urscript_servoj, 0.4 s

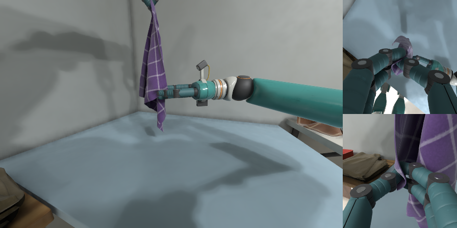R joints 60 46 -31 90 134 -51 17, 534 -13 158, 3 100 -6, 100 -3 0, 0, tips 0 -2 145, 12 2 146, -12 1 147. L joints 150 26 -97 40 -68 102 -37, 589 15 407, 27 13 -95, 20 -98 -7, 0, tips 0 2 145, 12 0 146, -12 -3 148. Torso joints 423. Base. Head -5 15. Camera 195 -8 185, 96 -9 -26, -9 -100 0
servoj([1.0436, 0.8074, -0.5470, 1.5773, 2.3434, -0.8930, 0.2931]) # right
rq_move(255) # right
set_thumb([0.000, -0.002, 0.145]) # right
set_index([0.012, 0.002, 0.146]) # right
set_middle([-0.012, 0.001, 0.147]) # right
servoj([2.6178, 0.4599, -1.6843, 0.6929, -1.1795, 1.7851, -0.6430]) # left
rq_move(255) # left
set_thumb([0.000, 0.002, 0.145]) # left
set_index([0.012, 0.000, 0.146]) # left
set_middle([-0.012, -0.003, 0.148]) # left
set_torso([0.423])
set_base([0.000, 0.000, 0.0000])
set_head([-0.0883, 0.2601])

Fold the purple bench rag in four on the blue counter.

servoj([1.0423, 0.8071, -0.5468, 1.5772, 2.3432, -0.8925, 0.2924]) # right
set_thumb([0.000, 0.025, 0.127]) # right
set_index([0.012, -0.019, 0.134]) # right
set_middle([-0.012, -0.021, 0.133]) # right
servoj([2.6183, 0.4586, -1.6837, 0.6889, -1.1793, 1.7873, -0.6471]) # left
set_thumb([0.000, -0.025, 0.126]) # left
set_index([0.012, 0.019, 0.133]) # left
set_middle([-0.012, 0.022, 0.133]) # left
set_base([0.000, 0.000, 0.0006])
set_head([-0.0904, 0.2601])
